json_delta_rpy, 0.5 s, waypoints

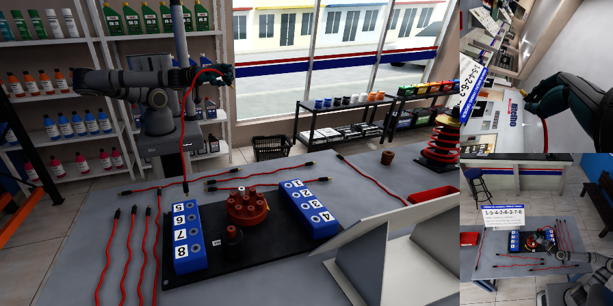R 454 247 413, 97 20 -15, -10 86 51, 10, tips 16 27 104, 19 50 105, 4 49 105. Base. Camera 1090 103 531, -86 19 -48, 24 97 -5

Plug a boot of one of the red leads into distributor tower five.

{"arm": {"position": {"x": 22.5, "y": 33.0, "z": -95.1}, "rotation": {"roll": -1.8, "pitch": -0.7, "yaw": -21.5}, "grip": 0.00, "thumb": {"thumb_x": -1.0, "thumb_y": 22.0, "thumb_z": -9.0}, "index": {"index_x": -2.0, "index_y": -15.0, "index_z": -6.0}, "middle": {"middle_x": 0.0, "middle_y": -7.0, "middle_z": -3.0}}}
